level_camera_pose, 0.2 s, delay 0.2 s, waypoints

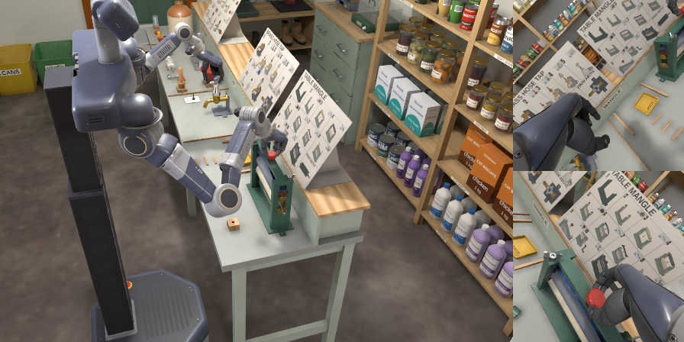R 76 990 1394, -1 100 0, 74 1 67, 30, tips 15 24 124, 24 69 125, 6 69 125, -10 43 56, -22 42 51. L -163 921 1827, 0 100 -1, -100 0 -4, 19, tips 16 -24 125, 14 -72 125, 6 -43 74, -10 -41 66, -21 -39 60. Base. Camera 1243, 1 61 79, 100 -2 0
R519748598499600500574501567030t500500500i500500500m500500500r500500500l500500500 L459730707500600499400500496019t500500500i500500500m500500500r500500500l500500500 B500500500

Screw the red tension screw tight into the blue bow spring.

R519748599499600500595501532014t503524493i498489497m500490496l501499501 L459730707500600499400500496020i498500500l499500500
